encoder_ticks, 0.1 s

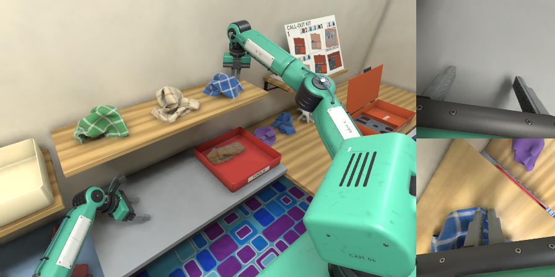R joints 116 23 -104 31 -77 107 -132, 771 -372 1184, 5 -3 -100, -66 -75 -1, 9. L joints 68 47 -68 89 109 -69 -56, 645 183 867, 0 -66 -75, -100 -1 1, 90. Torso joints 545. Base. Camera 65 281 1605, 64 -46 -61, -59 -81 -1
3373,2314,868,2399,1171,3260,546,9,2817,2586,1270,3055,3284,1259,1407,90,545,0,0,2048

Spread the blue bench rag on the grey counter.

3373,2324,866,2415,1170,3258,550,7,2817,2586,1270,3054,3284,1259,1407,90,545,0,0,2048
